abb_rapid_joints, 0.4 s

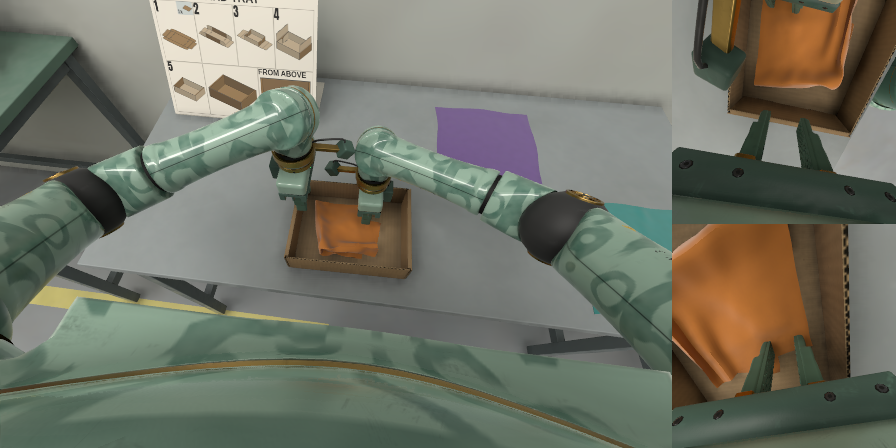R joints 58 7 -81 67 86 -97 -2, 453 -24 798, -5 0 -100, 100 2 -5, 25. L joints 51 27 -63 103 96 -124 17, 420 112 899, 1 -1 -100, -100 0 -1, 33. Torso joints 383. Base. Head 7 63. Camera 113 8 1400, 45 5 -89, 12 -99 0
T_ROB_R: MoveAbsJ [57.8,7.4,-80.9,66.7,86.4,-96.6,-2.3], vmax, fine, tool0;
T_ROB_R: g_MoveTo 25.2;
T_ROB_L: MoveAbsJ [51.2,26.8,-63.4,103.1,96.1,-124.2,16.9], vmax, fine, tool0;
T_ROB_L: g_MoveTo 32.9;
Set_torso [383.3];
Set_base [0.0,0.0,0.0];
Set_head [6.9,63.0];

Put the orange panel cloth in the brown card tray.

T_ROB_R: MoveAbsJ [57.4,7.5,-81.0,66.8,86.9,-96.9,-2.2], vmax, fine, tool0;
T_ROB_R: g_MoveTo 16.0;
Set_base [0.0,0.2,0.0];
